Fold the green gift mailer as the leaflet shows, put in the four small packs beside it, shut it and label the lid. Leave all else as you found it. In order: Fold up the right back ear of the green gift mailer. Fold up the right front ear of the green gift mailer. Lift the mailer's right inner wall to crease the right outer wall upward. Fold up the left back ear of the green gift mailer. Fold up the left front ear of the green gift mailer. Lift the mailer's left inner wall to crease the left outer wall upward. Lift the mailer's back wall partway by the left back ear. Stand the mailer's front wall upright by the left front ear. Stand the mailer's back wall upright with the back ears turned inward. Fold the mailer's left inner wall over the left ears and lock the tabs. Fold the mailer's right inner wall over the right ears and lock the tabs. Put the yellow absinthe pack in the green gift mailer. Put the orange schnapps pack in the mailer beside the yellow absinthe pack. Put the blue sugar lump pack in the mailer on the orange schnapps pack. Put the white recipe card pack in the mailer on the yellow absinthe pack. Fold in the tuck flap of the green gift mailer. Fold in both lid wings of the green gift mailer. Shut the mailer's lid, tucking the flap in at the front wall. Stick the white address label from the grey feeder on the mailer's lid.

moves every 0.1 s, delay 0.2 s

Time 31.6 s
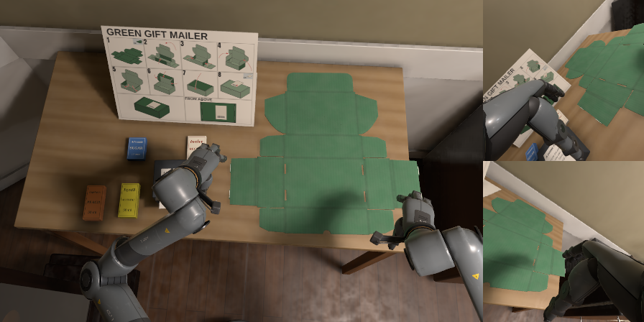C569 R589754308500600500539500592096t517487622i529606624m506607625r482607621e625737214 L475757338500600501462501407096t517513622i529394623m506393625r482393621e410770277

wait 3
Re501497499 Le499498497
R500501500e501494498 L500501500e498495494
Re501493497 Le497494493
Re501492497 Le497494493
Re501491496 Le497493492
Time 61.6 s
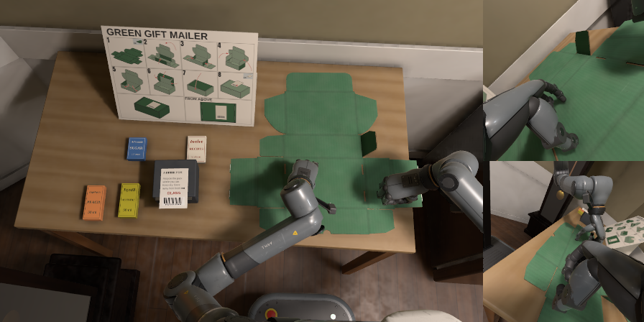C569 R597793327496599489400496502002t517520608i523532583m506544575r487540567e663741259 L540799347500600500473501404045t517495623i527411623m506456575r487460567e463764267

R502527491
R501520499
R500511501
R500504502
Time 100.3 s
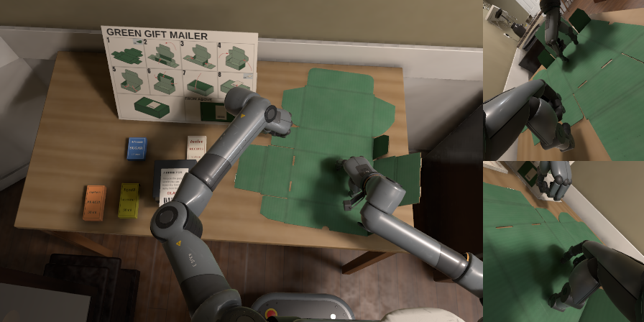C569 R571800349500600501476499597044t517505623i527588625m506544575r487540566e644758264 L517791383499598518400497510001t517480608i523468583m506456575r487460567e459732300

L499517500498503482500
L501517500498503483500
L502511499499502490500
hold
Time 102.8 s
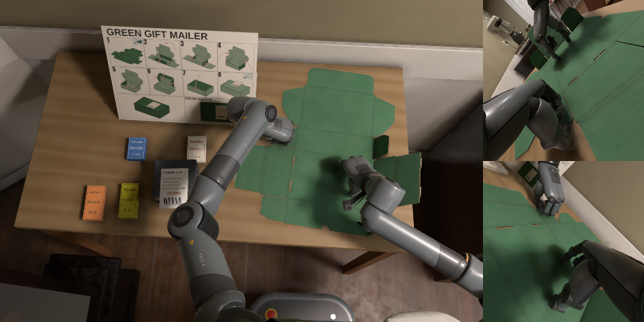C569 R570800349499600501475499597045t516504623i527588626m506544575r487540566e644758264 L522803382502599515401500516002t518481608i523468583m506456575r487460567e468736302

Rt505509501
hold
L503502501499501501500
L504500501500501502500
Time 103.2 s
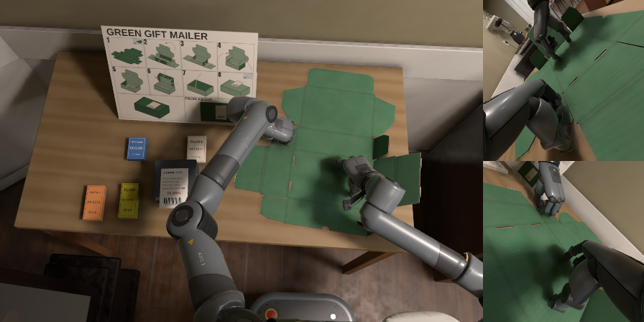C569 R570800349500600500475500597046t516504623i527589625m506544575r487540566e644758264 L522803382502599515401500516003t517482608i523468583m506456575r487460567e468735302

Rt505509501 L504497502500500505500
L505495502501500507500
Rt505510501 L506493501502500510500
L507491501502500512500
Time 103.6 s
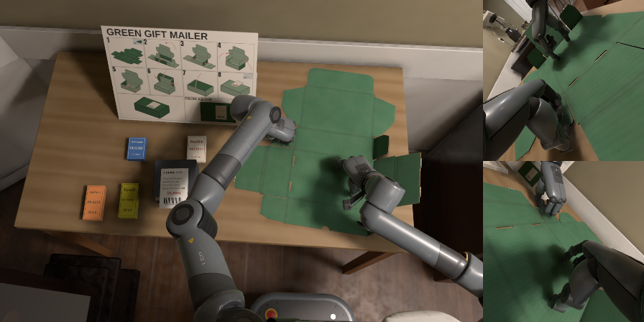C569 R570800349500600500475500597046t516504623i527589625m506544575r487540566e644758264 L522802382497599516401494516003t518482609i523468583m506456575r487460567e468735302

Rt506510501i500501501 L509489501501501512500
L511487500501501512500
L514486500502500511500
Rt506510501 L517487500502500511500
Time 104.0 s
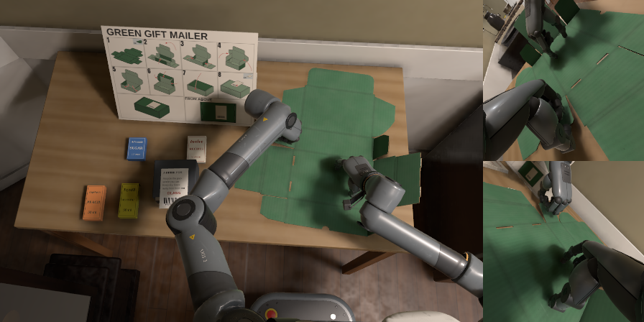C569 R570800349500600500475500597045t517504623i527589625m506544575r487540566e644758264 L523797382480596519404477516004t518482609i523468583m506456575r487460567e468732304

L519490499501501511500
L520493499501501511500
L516497500501500508500
L510501501
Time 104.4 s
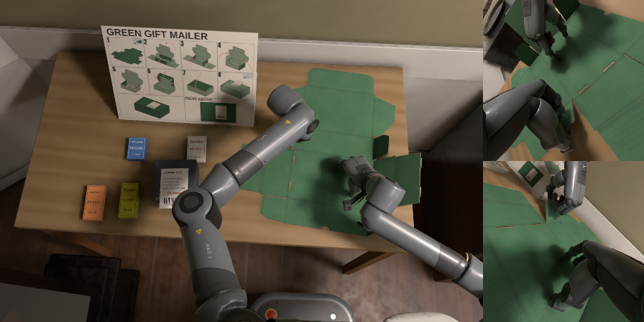C569 R571800349500600501475499597045t517505623i527589625m506544575r487540566e644758264 L529790381465591522409461515004t518482609i523468583m506456575r487460567e471728307

Ri500500499 L497502503498500495500
L486500505497499487500
L479499506496498482500
L478499506497498482500
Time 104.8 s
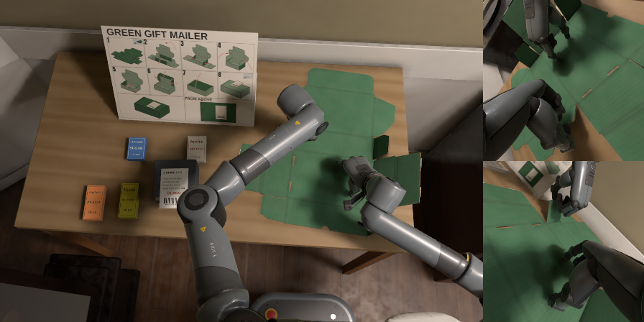C569 R571800349499600500475500597045t517505624i527589625m506544575r487540566e644758264 L531789380465591521409461515002t517481608i523468583m506456575r487460567e473727309

L480503506497500482500
L483508506497501482500
Ri500499500 L485511505496502483500
Ri500499501 L488514504496503483500
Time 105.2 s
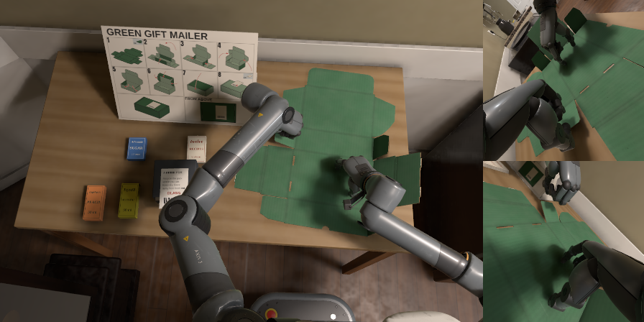C569 R571800349500600500475500597045t517505624i527589624m506544575r487540566e644758265 L523789382490598517402487515001t517480608i523468583m506456575r487460567e464729304

L493516503497503482500
L496517502497502482500
L499518502496502483500
Rt505509500i500499500 L501518502497502484500
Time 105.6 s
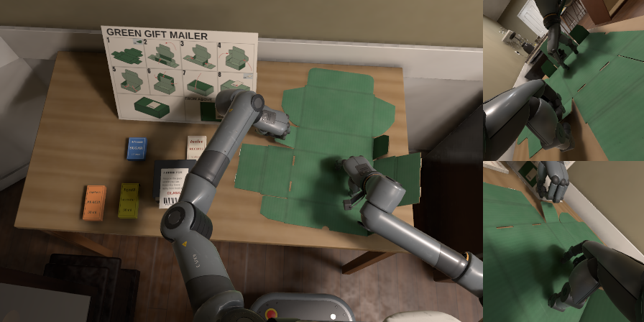C569 R571800349499600500475500597045t517505624i527589625m506544575r487540566e644758264 L519794382517598513403514519001t517480608i523468583m506456575r487460567e465734301

L503512502498502490500
L502506502
hold
hold
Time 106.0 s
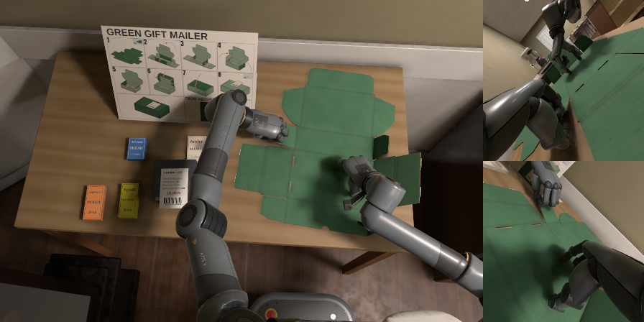C569 R571800349499600501475499597045t517504623i527588625m506544575r487540566e644758264 L521799382535593509408533521001t517480608i523468583m506456575r487460567e472736303

hold
hold
Rt505510501 L500503503
L500504504
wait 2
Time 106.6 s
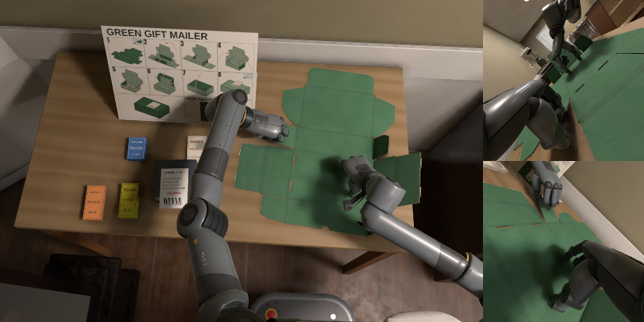C569 R571800349499600501475499597045t517504623i527589625m506544575r487540566e644758264 L521799382534593509408532521001t517480608i523468583m506456575r487460567e473736304

Rt505511501
hold
L502502502
L510499501499500499500
L518493499499500497500
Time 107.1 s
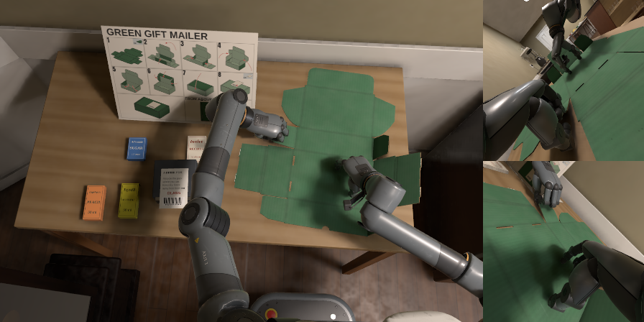C569 R571800349499600500475499597045t517505623i527589625m506544575r487540566e644758264 L521799382534593509408532521001t517480608i523468583m506456575r487460567e474736304

L521483499499501493500e495500499
L522477499498502491500
L526479498499501494500
L531485497500500499500
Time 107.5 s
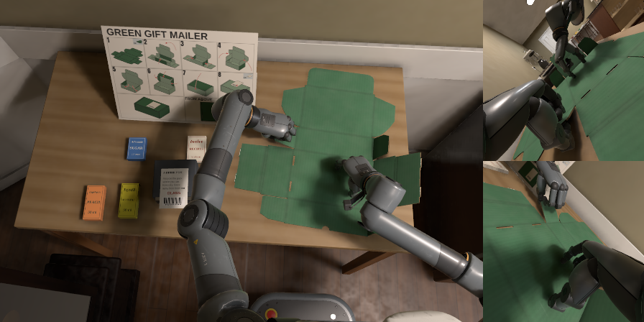C569 R571800349499600500475500597045t517505623i527589625m506544575r487540566e644758264 L527795381539592508409537521001t517480608i523468583m506456575r487460567e473736304

Ri500499500 L534495496501499506500
L534503497501498512500
L528509498502498516500
L521512499503498517500
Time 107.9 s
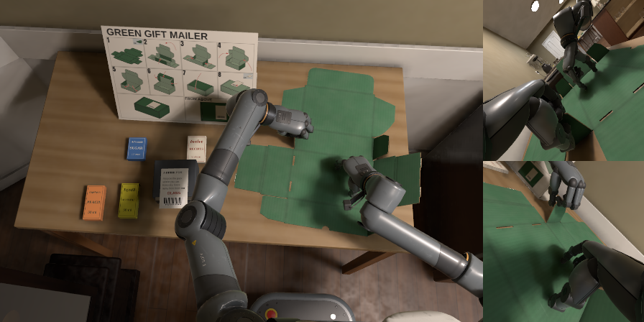C569 R571800349500600500475500597045t517505623i527589625m506544575r487540566e644758264 L540788379540591508410538521002t517481608i523468583m506456575r487460567e472737303

Rt505512501 L516514500503497515500e505493506
Ri500498500 L512512501502498511500
L503505502501499503500
L495498503499501495500
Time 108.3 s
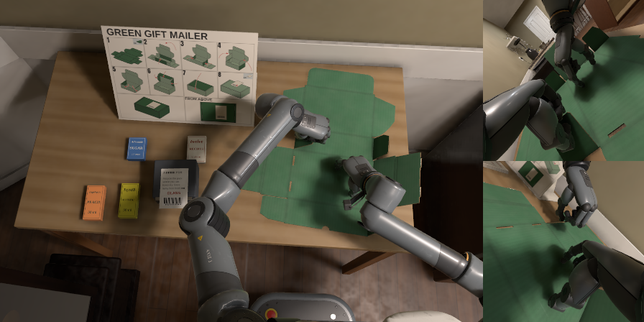C569 R571800349499600500475500597045t517505623i527589625m506544575r487540566e644758264 L549792378517598512403515519002t517480608i523468583m506456575r487460567e474735305

L487491504497502488500
L480487505497502485500
L468484508498502488500
Rt505511500 L461484505498501494500
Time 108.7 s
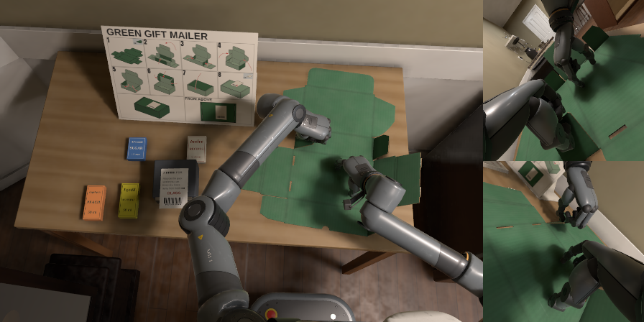C569 R571800349500600500475500597045t517505624i527589625m506544575r487540566e644758265 L548791378522597511404519519002t517480608i523468583m506456575r487460567e473735304

L461489494497500503500
L466497479496500510500e465493486
L473505466494500511500e463494481
Ri500498501 L479511458492500509500
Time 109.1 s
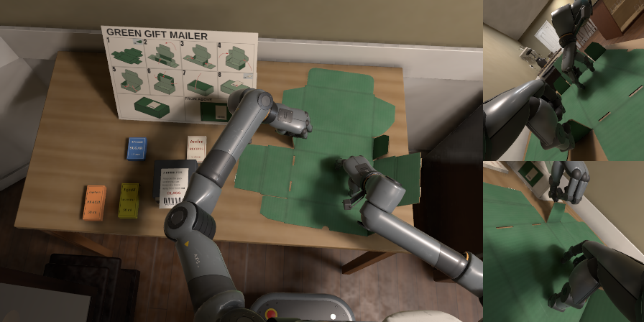C569 R571800349499600500475500597045t517504623i527589625m506544575r487540566e644758264 L533784377530595508406528520001t517480608i523468583m506456575r487460567e464735301

L481513456491500509500
L482513455491500509500
L482513456492500508500
L481513456492501508500
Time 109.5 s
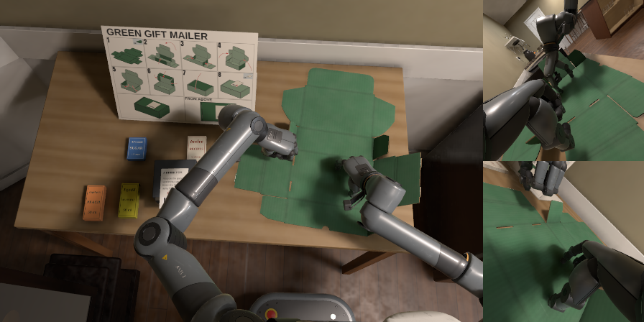C569 R571800349499600501475499597045t517505623i527589625m506544575r487540566e644758264 L523787360515599500403515518001t517480608i523468583m506456575r487460567e449733292

L481513456491501508500e478490479
L483516459492500508500e482491482
Rt505512501 L488524471494500506500e491499487
L493530484496500503500e499507493
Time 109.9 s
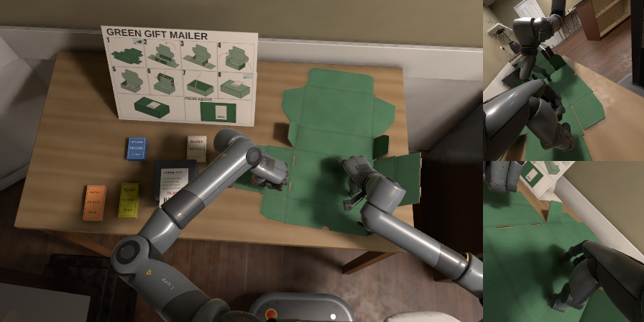C569 R571800349499600501475499597045t517505623i527589625m506544575r487540566e644758264 L514791339503599489402505517001t517480608i523468583m506456575r487460567e439730282

Ri500497500 L497526496
L499518501
L500509502
L500504502
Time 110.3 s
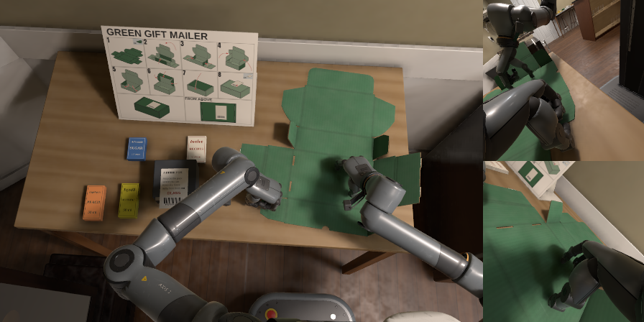C569 R571800349499600501475499597045t517505623i527589625m506544575r487540566e644758264 L510802330497599483401500516001t517480608i523468583m506456575r487460567e437732277

Ri500498500
Ri500498499
hold
Ri500497500 L500504502
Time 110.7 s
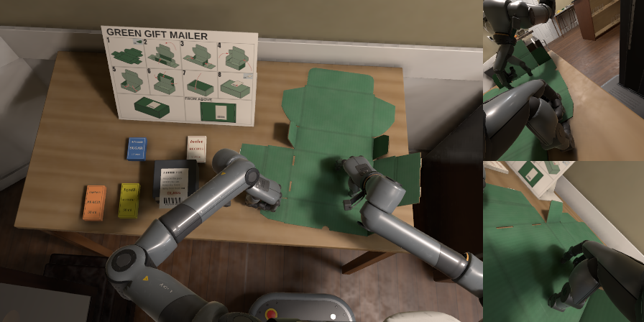C569 R571800349499600500475500597045t517505624i527589625m506544575r487540566e644758264 L510803330497599484401500516001t517480607i523468583m506456575r487460567e437732277

L500505502
hold
Ri500498500
hold
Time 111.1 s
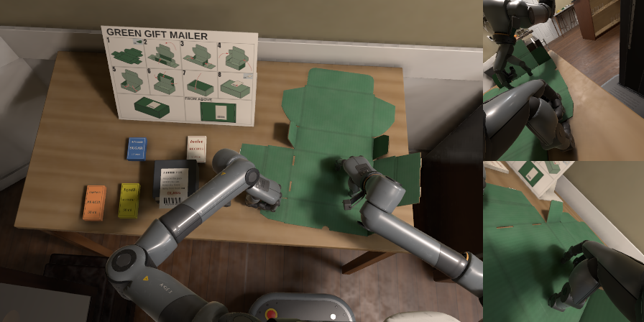C569 R571800349500600500475500597044t517505624i527588625m506544575r487540566e644758265 L510804330497599484401500516001t518480607i523468583m506456575r487460567e437733277

hold
Ri500498501 L503504501
Rt505511501 L506503501
L509503500
Rt505511500i500499500 L510503501
Rt505510500 L507503501
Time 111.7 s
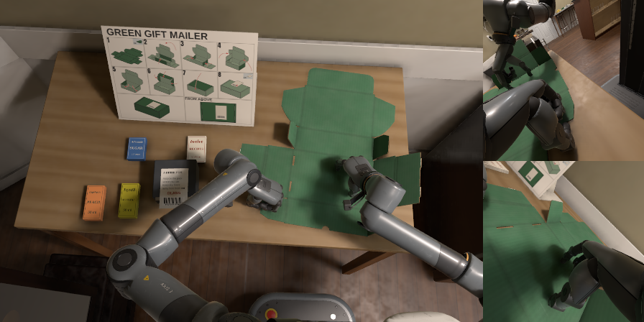C569 R571800349500600500475500597044t517505624i527588625m506544575r487540566e644758264 L512804329497599484401500516001t518480607i523468583m506456575r487460567e438733278

hold
hold
L504502501499501500500
L503501501499501502500
L504498502500500505500
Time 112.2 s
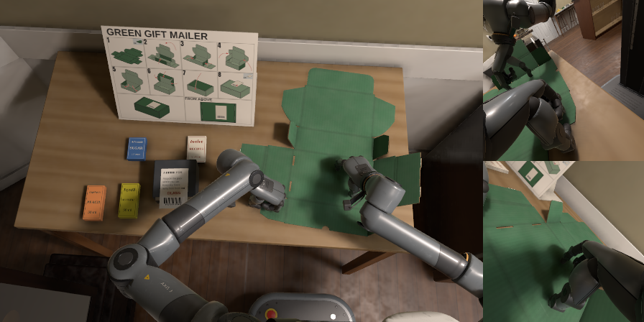C569 R571800349500600500475499597045t517505623i527588625m506544575r487540566e644758264 L513803329497599484401499516003t518482608i523468583m506456575r487460567e438733278

Ri500500501 L504495502501500507500
L505492501502500510500
L507491501502500512500
Rt506511501i500501500 L509489501502500512500
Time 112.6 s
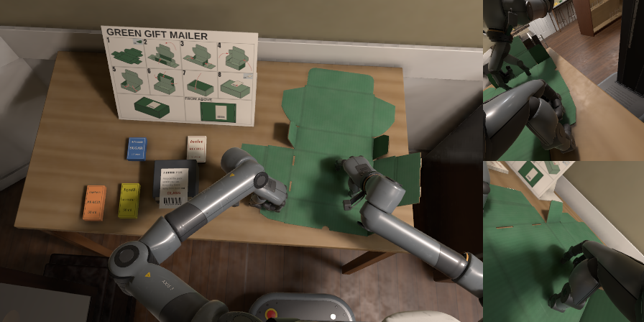C569 R571800349500600501475499597045t517504623i527588625m506544575r487540566e644758264 L513802329490598484402492516003t518482609i523468583m506456575r487460567e438732280

L511487501501500512500
L514486500501501511500
L517487500502501511500
Ri500501499 L520489499502500511500
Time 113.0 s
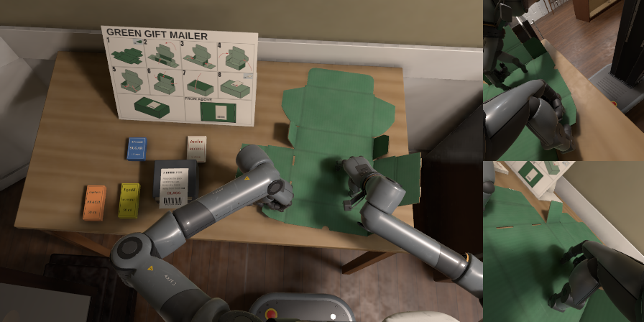C569 R571800349499600501475499597044t517505623i527588626m506544575r487540566e644758264 L514797329472595487405474515004t517483609i523468583m506456575r487460567e440730284

L521491499501500510500
Ri500501499 L518496499500501508500
Ri500501500 L512500500
L499500501498501494500
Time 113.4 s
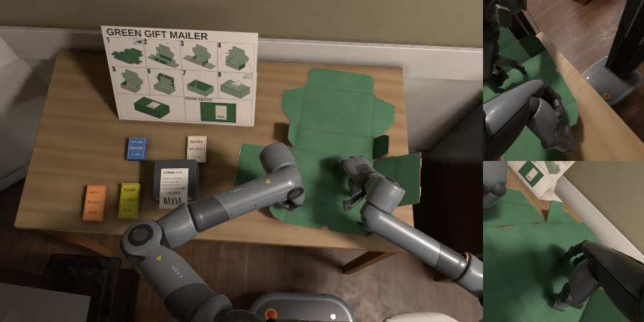C569 R571800349500600500475500597045t517505623i527588625m506544575r487540566e644758264 L520791328457590490410459514005t518484610i523468583m506456575r487460567e446729291

L487499503496502486500
L480498505496502483500
L480498506496501482500
L481503506496500482500
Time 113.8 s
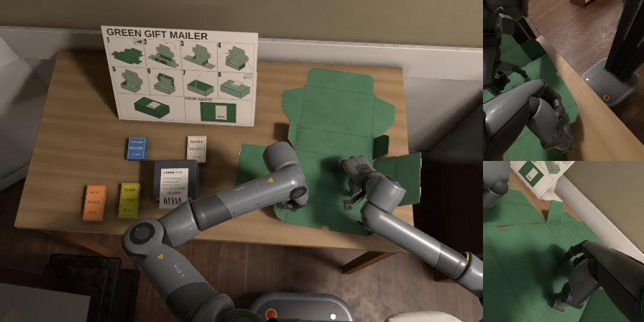C569 R571800349499600500475500597045t517505623i527589625m506544575r487540566e644758265 L520790328462592489408464517002t517481608i523468583m506456575r487460567e444728290

L483507506496498482500
R500518500 L486511505496497483500e489501483
Ri500501501 L488513505497497483500
L492515505497496483500
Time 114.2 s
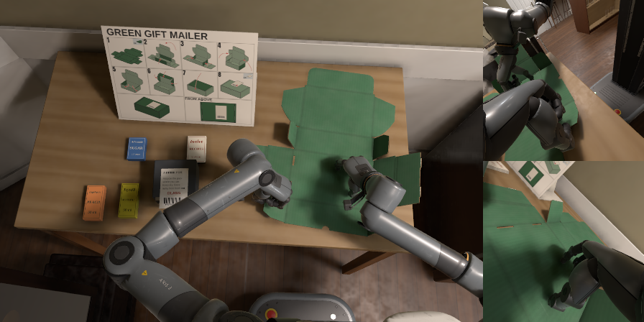C569 R571800349499600500475500597044t517505623i527589625m506544575r487540566e644758264 L513790329488598485402491518001t517480608i523468583m506456575r487460567e437727280

L496517504497496482500
L500518504496497482500
L501518503496497484500
L501512503498498490500
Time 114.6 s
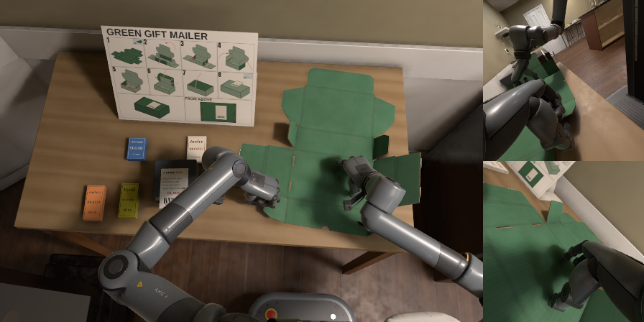C569 R571800349499600501475499597044t517505624i527588626m506544575r487540566e644758264 L511795330514597481402517513001t517480608i523468583m506456575r487460567e435731274

Rt505510500i500503499
R501518499
hold
L501502503
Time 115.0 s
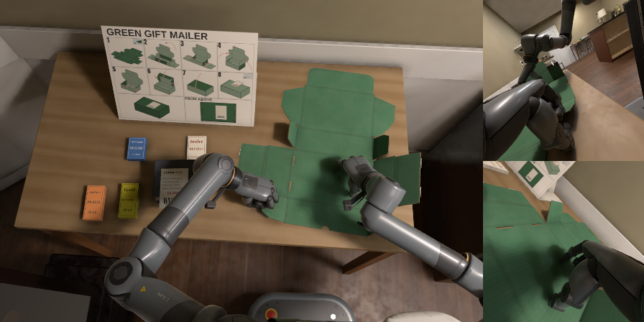C569 R571800349499600501475499597045t517505623i527588625m506544575r487540566e644758264 L511800330530593479406533510001t517480608i523468583m506456575r487460567e436737272

hold
L505500501
L513497500499500499500
L519490500499500496500
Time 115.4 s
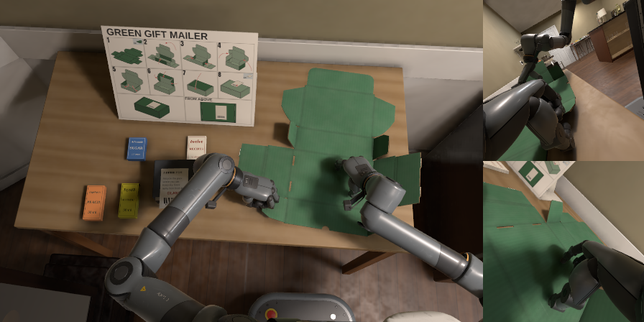C569 R571800349499600500475500597045t517505623i527589625m506544575r487540566e644758264 L512800330530593479406532510001t517480608i523468583m506456575r487460567e436737272

Rt505510501 L521480500498499492500
L523477499498498492500
L527480498e501498504
L532487497500500501500e504497510
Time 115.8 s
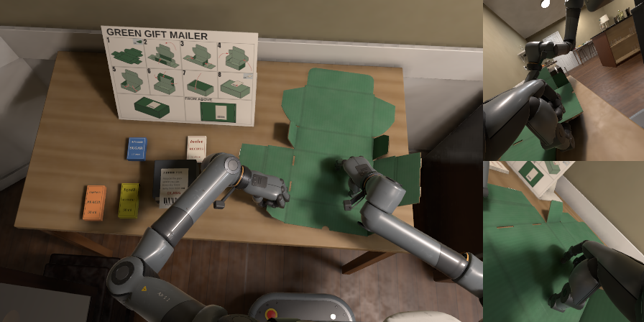C569 R571800349499600500475500597045t517505623i527589625m506544575r487540566e644758264 L520793329537590478408539509001t517480608i523468583m506456575r487460567e437738272

Ri500502501 L535497496501502508500e508497516
L532505496502503513500e511497521
L525509497502503516500e512495522
Ri500502500 L519512499503503516500
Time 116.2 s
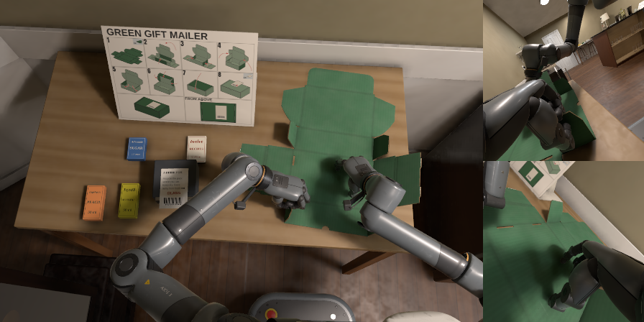C569 R571800349500600500475499597044t517505623i527588625m506544575r487540566e644758264 L534789326531593478406534510002t517480608i523468583m506456575r487460567e439737276

L516513500503503515500
L509509501502501510500
L500502502500500501500
Ri500502499 L492495504498499492500
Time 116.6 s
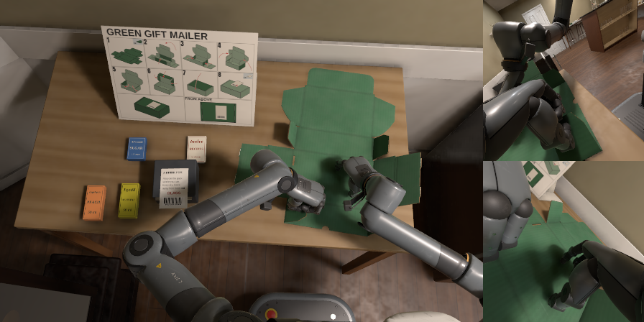C569 R571800349499600501475499597044t517505623i527588626m506544575r487540566e644758264 L541793325509598481402511515002t517480608i523468583m506456575r487460567e445735285

L486490505497497486500
L477486507497497486500
L465483509498498489500
L458485514500499497500
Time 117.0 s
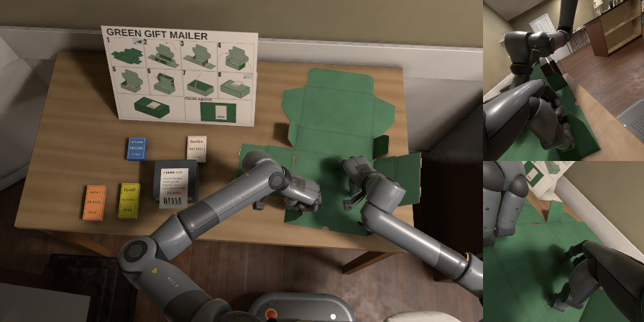C569 R571800349499600500475500597045t517505623i527589625m506544575r487540566e644758264 L537790325521596479404524512001t517480608i523468583m506456575r487460567e442735282

L457491521502501505500e488481497
Rt506509501 L460500528504502509500e495483506
L464509535506501510500
L466515538507501509500
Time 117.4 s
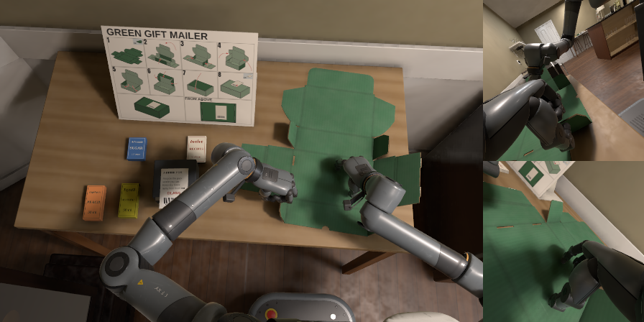C569 R571800349500600500475500597044t517505623i527589625m506544575r487540566e644758264 L520784331522596482404524512001t517480608i523468583m506456575r487460567e435730277

L466516539507501508500
Ri500501501 L467516539507501508500
L467515539507501509500
L472520533506501508500
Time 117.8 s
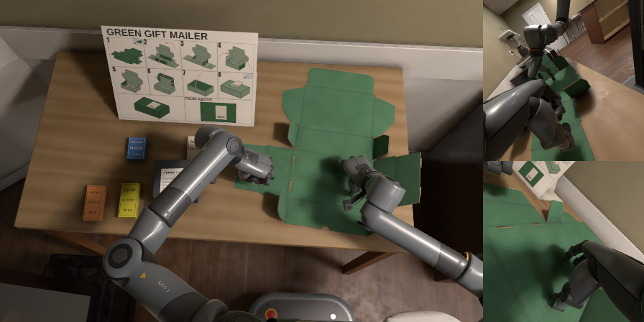C569 R571800349500600500475500597045t517505623i527589625m506544575r487540566e644758265 L505789347510599492402511515001t517480608i523468583m506456575r487460567e437728281

Ri500502500 L480529523504500505500
L490531513503500503500
L496525506
L499516503
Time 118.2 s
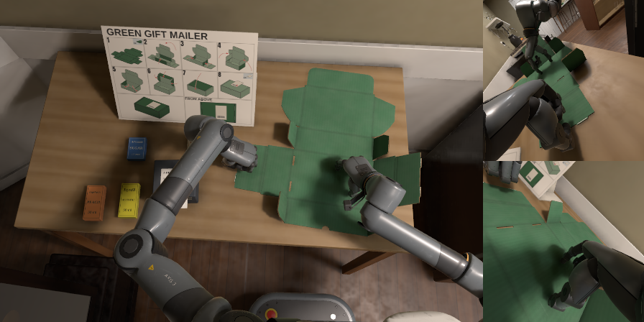C569 R571800349499600500475499597044t517505624i527588625m506544575r487540566e644758264 L494799358501600499401501516001t517480608i523468583m506456575r487460567e442730286

hold
Rt505509501
Ri500502499
hold
